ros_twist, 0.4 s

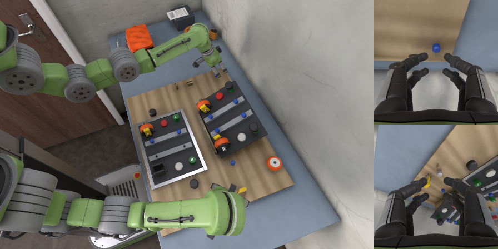R 515 -321 158, 24 20 -95, -64 77 0, 32, tips 19 -24 146, 18 24 147, -18 23 146, -18 -23 147. L 769 248 61, 41 -2 -91, 4 100 0, 31, tips 18 23 146, 18 -23 146, -18 -23 147, -18 24 146. Base. Camera 403 -411 856, 12 48 -87, 93 -37 -8

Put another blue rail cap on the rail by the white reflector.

right_twist: {linear: {x: 0.000, y: 0.000, z: 0.000}, angular: {x: 0.00, y: 0.00, z: 0.00}}
right_gripper: {position: 0.032}
right_thumb: {thumb_x: 0.000, thumb_y: 0.000, thumb_z: 0.000}
right_index: {index_x: 0.000, index_y: 0.000, index_z: 0.000}
right_middle: {middle_x: 0.000, middle_y: 0.000, middle_z: 0.000}
right_ring: {ring_x: 0.000, ring_y: 0.000, ring_z: 0.000}
left_twist: {linear: {x: -0.001, y: 0.001, z: -0.044}, angular: {x: 0.00, y: 0.00, z: 0.00}}
left_gripper: {position: 0.018}
left_thumb: {thumb_x: 0.000, thumb_y: -0.006, thumb_z: -0.001}
left_index: {index_x: 0.000, index_y: 0.010, index_z: -0.002}
left_middle: {middle_x: 0.000, middle_y: 0.011, middle_z: -0.002}
left_ring: {ring_x: 0.000, ring_y: -0.010, ring_z: -0.002}
cmd_vel: {linear: {x: 0.000, y: 0.000}, angular: {z: 0.000}}
